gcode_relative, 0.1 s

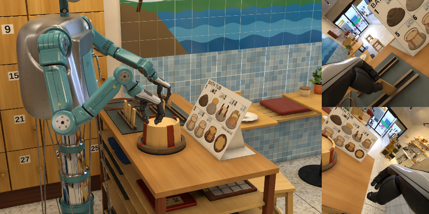R 404 -264 263, 0 1 -100, 99 14 0, 19, tips 15 30 125, 21 64 126, 4 64 125. L 428 417 121, -3 -1 -100, -92 -39 4, 8, tips 15 -35 125, 21 -57 126, 4 -59 126. Base. Camera 507 -1808 864, -4 94 -33, 100 4 -1

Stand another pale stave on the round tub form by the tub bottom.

T1 G91 G1 X0.0 Y0.0 Z0.0 A0.0 B0.0 C0.0 S19.6
T2 G91 G1 X0.3 Y0.0 Z0.7 A0.0 B0.0 C0.0 S0.0
T2 M100 (thumb) 0.5 -3.3 -1.4
T2 M100 (index) -0.4 2.2 -0.8
T2 M100 (middle) -0.4 1.7 -0.4
